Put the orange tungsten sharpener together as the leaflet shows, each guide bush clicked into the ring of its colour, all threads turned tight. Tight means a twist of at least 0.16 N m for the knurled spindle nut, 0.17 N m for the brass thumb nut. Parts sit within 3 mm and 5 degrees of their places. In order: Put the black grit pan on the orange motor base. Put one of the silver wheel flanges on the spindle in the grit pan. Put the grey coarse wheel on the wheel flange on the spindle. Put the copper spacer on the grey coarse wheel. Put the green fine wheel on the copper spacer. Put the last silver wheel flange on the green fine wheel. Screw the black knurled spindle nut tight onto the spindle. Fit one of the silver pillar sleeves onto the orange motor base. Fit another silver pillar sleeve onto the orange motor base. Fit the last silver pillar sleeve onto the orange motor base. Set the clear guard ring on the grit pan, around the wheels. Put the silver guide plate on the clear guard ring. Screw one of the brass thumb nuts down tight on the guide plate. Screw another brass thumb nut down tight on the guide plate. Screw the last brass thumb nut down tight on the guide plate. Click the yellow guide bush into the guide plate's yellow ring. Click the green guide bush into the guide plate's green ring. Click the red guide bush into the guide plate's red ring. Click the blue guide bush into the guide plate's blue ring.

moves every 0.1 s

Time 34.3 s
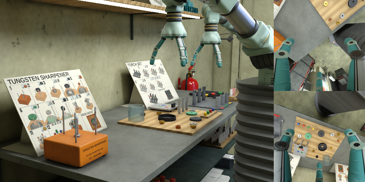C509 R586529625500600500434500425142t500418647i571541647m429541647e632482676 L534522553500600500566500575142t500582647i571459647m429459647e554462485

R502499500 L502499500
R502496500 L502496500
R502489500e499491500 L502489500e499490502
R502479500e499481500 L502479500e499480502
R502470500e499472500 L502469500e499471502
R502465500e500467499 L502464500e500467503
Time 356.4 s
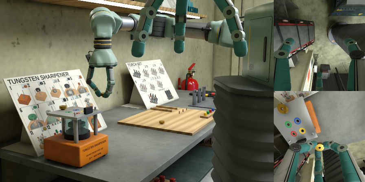C509 R471545512500600500598500521018t500484645i512512645m483505646e520487563 L519504372500600500501500600142t500582647i571459647m429459647e579446334

R484496482500477501500
R484496483500477500500t501510495m517494491
R484496483500477500500
R484496483500477500500
R484496482499477501500
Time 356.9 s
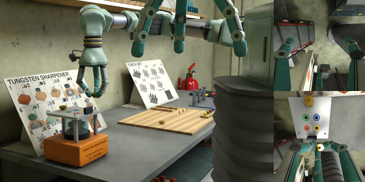C509 R464544505500600500586499551018t500484645i512512645m483505646e515485553 L519504372500600500501500600142t500582647i571459647m429459647e579446334

R484496482499477501500
R485496482500477501500
R485496483500477501500i486489492m517495492
R485495483500477501500
R484496483500478500500
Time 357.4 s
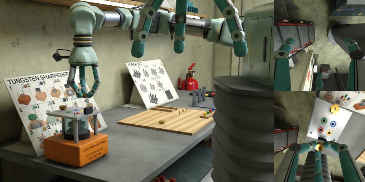C509 R457543497499600500565500576018t500484645i513511646m483505646e511483543 L519504371500600500501500600142t500582647i571459647m429459647e579446334

R485496483500478500500
R486497485500477500500
R491497490500465501500
R496497495500451501500
R500498500500439501500
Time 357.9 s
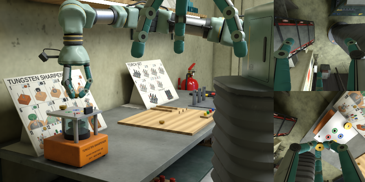C509 R451542492500600500529500596018t500484645i513511646m483505646e509482534 L519504371500600500501500600142t500582647i571459647m429459647e579446334

R502498501500434500500
R502499502500433500500
R502499501500433500500
R501499501500433500500
R501500501500436500500
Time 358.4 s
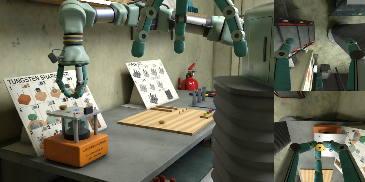C509 R452542492500600500441500580018t500484645i513511646m483505646e509480533 L519504372500600500501500600142t500582647i571459647m429459647e579446334

R501505501500453500500
R502511501
R502515501t501510496i484490491
R502515501500498500500
R502510502
